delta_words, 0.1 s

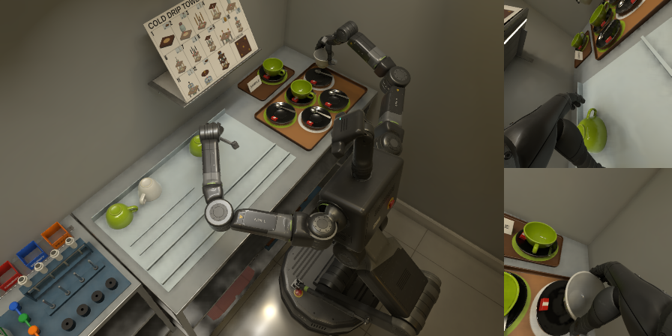R 357 1125 1481, -1 100 0, -43 -1 90, 95, tips 15 -7 125, 20 106 124, 4 100 127, -13 100 122, -28 99 105. L -160 1176 964, -28 96 9, -29 0 -96, 96, tips 16 22 117, 21 -116 118, 4 -116 119, -12 -117 116, -28 -112 97. Base. Camera 1284, 0 81 58, 100 0 0

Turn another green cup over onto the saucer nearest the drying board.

R left 1 down 18 tipnear 1 tipleft 1 close 15t500522503i498484504m500495499r500499500l500501500 L left 17 down 13 away 14 close 1t500500500i500500501m500500500r500500500l500499499
